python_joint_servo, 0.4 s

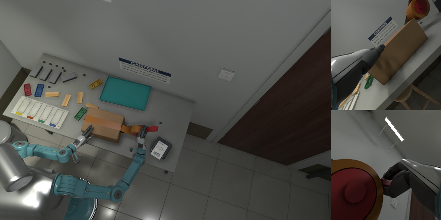R joints 3 45 11 70 29 52 8, 519 -587 191, 98 -22 2, 3 19 98, 17, tips 6 28 124, 21 55 123, 4 64 125. L joints 52 -6 -89 93 -19 -78 77, 431 -185 46, 42 -18 -89, -82 34 -45, 30, tips 56 -104 74, 27 -143 97, 4 -154 102. Torso joints 260. Base. Camera -28 -658 1758, 41 -3 -91, 11 -99 8
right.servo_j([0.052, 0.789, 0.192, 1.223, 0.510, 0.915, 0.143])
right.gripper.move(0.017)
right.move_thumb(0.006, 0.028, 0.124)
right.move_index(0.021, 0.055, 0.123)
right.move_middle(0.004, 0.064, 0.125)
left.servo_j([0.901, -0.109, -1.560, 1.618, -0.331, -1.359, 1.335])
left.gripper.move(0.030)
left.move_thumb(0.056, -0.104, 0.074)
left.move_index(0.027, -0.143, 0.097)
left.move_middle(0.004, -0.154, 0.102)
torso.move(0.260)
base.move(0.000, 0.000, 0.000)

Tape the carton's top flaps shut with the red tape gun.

right.servo_j([0.047, 0.752, 0.213, 1.263, 0.559, 0.868, 0.164])
right.gripper.move(0.001)
right.move_thumb(0.027, 0.057, 0.113)
right.move_index(0.020, 0.052, 0.122)
right.move_middle(0.004, 0.053, 0.121)
left.servo_j([0.900, -0.113, -1.550, 1.595, -0.264, -1.357, 1.306])
left.gripper.move(0.015)
left.move_index(0.027, -0.131, 0.109)
left.move_middle(0.005, -0.137, 0.117)
